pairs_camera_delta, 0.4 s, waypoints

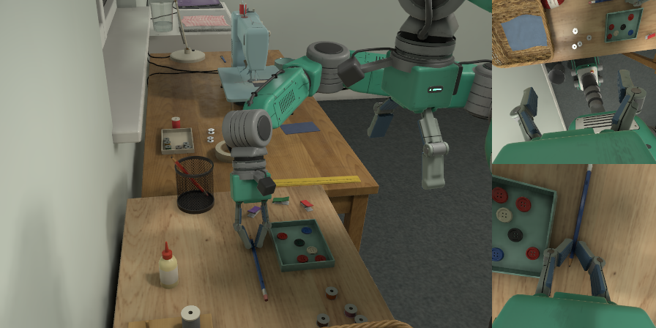R 13 149 914, 5 100 9, -99 6 -14, 8. L 198 -5 608, -1 87 50, -24 -49 84, 116. Base. Camera 1458, 2 -87 -50

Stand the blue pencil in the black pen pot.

R: position x=-4 y=-51 z=-20 rotation rx=+4.2 ry=-1.7 rz=+1.2 grip=-1 | L: position x=-1 y=+0 z=+0 | base forward=+0 left=+0 turn_left=+0.0
